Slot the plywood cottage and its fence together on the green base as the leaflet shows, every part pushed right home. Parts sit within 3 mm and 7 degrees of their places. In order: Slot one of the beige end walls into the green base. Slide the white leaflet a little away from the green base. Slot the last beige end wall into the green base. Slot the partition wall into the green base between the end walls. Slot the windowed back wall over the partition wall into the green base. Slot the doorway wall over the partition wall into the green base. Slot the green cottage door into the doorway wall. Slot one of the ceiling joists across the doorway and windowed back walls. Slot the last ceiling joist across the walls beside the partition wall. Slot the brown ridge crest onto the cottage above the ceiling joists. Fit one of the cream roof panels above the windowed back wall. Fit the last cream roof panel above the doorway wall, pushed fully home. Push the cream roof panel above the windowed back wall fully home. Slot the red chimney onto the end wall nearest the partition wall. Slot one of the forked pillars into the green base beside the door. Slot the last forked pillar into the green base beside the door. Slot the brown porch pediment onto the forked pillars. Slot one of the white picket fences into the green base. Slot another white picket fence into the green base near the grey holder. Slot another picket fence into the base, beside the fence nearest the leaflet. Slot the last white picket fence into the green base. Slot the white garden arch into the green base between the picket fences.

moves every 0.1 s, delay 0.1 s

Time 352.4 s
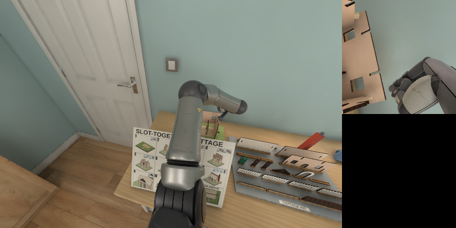C540 R577609395522590537467471590000t518537568i515538604m505537563r491534556e516543331 E425540

R499504499i500501500
R499504499
R499503500i499502501
R499503500
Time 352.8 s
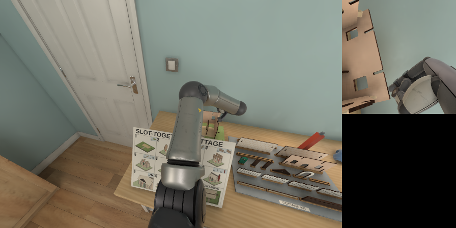C540 R577611395522590537467472590000t518537568i515538604m505537563r491534556e517544332 E425540

R499502499i499502501
R499503499i500501500
R499504499
R500505500
